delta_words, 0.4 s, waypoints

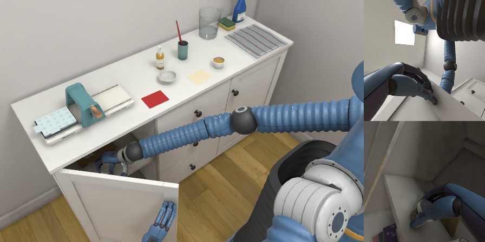R -318 1211 755, -25 97 -4, -93 -23 28, 49, tips 15 12 146, 23 74 143, 6 79 143, -11 77 139. L -15 1038 497, 29 5 96, -34 94 5, 28, tips 14 -18 146, 23 -63 142, 6 -58 144, -10 -55 138. Camera 1689, 2 74 67, 100 -3 0

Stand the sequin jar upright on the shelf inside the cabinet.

R right 2 up 2 near 1 open 2t500499501i500501500m500502500r500501500 L right 1 up 2 away 1 tipaway 0 close 15t503461495i497523490m500515493r500500500
